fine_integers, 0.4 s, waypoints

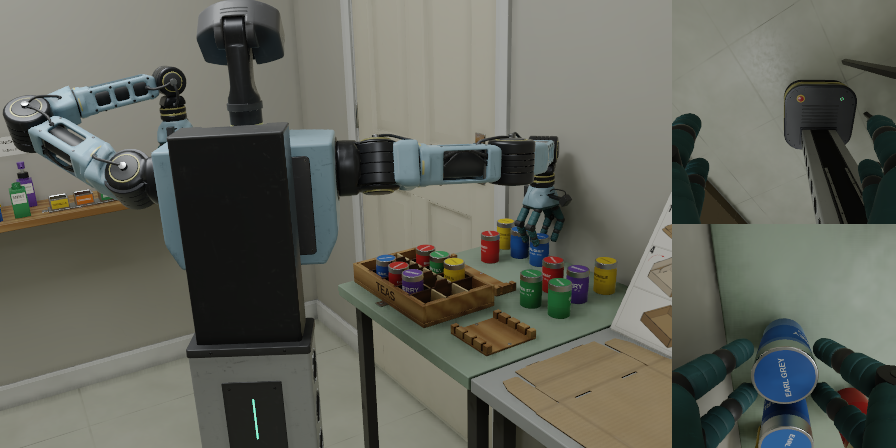R 412 -633 72, -1 1 -100, -50 87 1, 41, tips 19 -29 131, 19 28 131, -19 28 131, -19 -28 131. L 346 221 293, 0 0 -100, 0 -100 0, 112, tips 19 66 131, 19 -66 131, -19 -66 131, -19 66 131. Base. Camera -1152 -230 649, 95 6 -31, 4 -100 -7
41245,-63333,7165,8104,-30310,-133,4055,1885,-2857,13055,1857,2818,13077,-1857,2822,13060,-1857,-2831,13069,34581,22109,29303,-31408,-7,29,11170,1857,6611,13104,1857,-6608,13104,-1857,-6608,13104,-1857,6613,13101,0,0,0

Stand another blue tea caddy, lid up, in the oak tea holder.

41221,-63366,6680,8118,-30412,-117,3059,1885,-2473,13055,1857,2260,13078,-1857,2410,13111,-1857,-2298,13069,34550,22142,29301,-31417,-6,16,11170,1857,6611,13104,1857,-6608,13104,-1857,-6608,13104,-1857,6613,13101,-29,-14,-1
